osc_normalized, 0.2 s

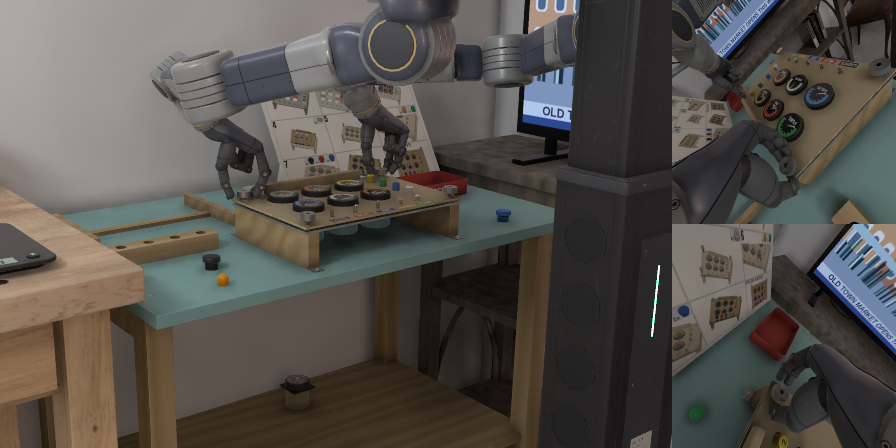R 579 -158 91, 0 0 -100, 7 -100 0, 31, tips 15 23 124, 23 69 125, 6 70 126, -10 42 58, -22 41 52. L 579 164 90, 0 1 -100, 24 97 1, 31, tips 16 -24 124, 24 -70 126, 6 -70 126, -10 -40 59, -21 -40 53. Base. Camera -844 1020 500, 77 -58 -27, -60 -80 1

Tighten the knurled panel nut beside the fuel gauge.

[-0.006, 0.002, 0.000, 0.000, 0.000, 0.618, 0.33, 0.000, 0.000, 0.000, 0.000, 0.000, 0.000, 0.000, 0.000, 0.000, 0.001, -0.002, 0.021, 0.000, -0.001, 0.016, -0.004, 0.007, -0.004, 0.009, 0.003, 0.610, 0.32, 0.000, 0.000, 0.000, 0.000, 0.000, 0.000, 0.000, 0.000, 0.000, 0.000, 0.000, 0.000, 0.000, 0.000, 0.000, 0.000, 0.000, 0.000]
